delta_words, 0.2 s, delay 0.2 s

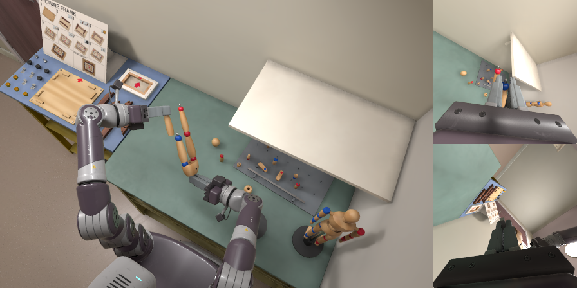R -71 994 357, -83 24 51, -55 -54 -64, 7. L -157 811 513, 83 42 38, 56 -70 -45, 16. Base. Camera 1284, 0 90 44, 100 0 0

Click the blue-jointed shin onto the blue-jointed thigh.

R right 0 tipaway 0 close 7 L right 1 down 2 near 2 tipaway 0 close 16 B500500500
